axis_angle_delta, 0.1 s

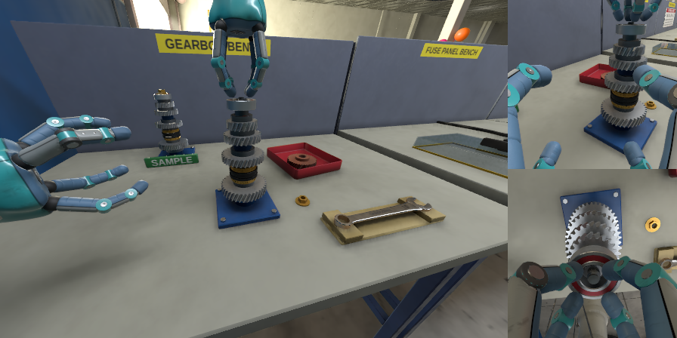R 453 -163 251, 0 1 -100, -90 -43 0, 27, tips 0 -20 123, 20 0 123, 0 20 123, -21 0 123. L 438 30 170, 43 -90 -1, -64 -31 70, 90, tips 0 52 123, 51 0 123, 0 -51 124, -51 0 123. Base. Camera 158 -41 263, 79 -40 -46, -45 -89 0

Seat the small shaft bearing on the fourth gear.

right position: 0.0 0.0 -0.3; gripper: 2.6; thumb: 0.0 0.0 0.0; index: 0.0 0.0 0.0; middle: 0.0 0.0 0.0
left position: 0.0 0.0 0.0; gripper: 9.0; thumb: 0.0 0.0 0.0; index: 0.0 0.0 0.0; middle: 0.0 0.0 0.0; ring: 0.0 0.0 0.0
base: 0.0 0.0 0.0
